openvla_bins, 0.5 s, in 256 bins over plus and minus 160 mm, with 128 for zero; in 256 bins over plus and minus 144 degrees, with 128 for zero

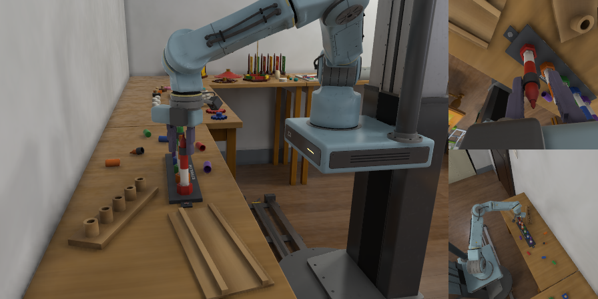R -77 -2 821, 0 95 30, -90 -14 41, 33. Base. Camera 361, 0 -95 -30

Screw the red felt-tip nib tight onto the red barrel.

130 111 123 128 128 128 116 128 128 128
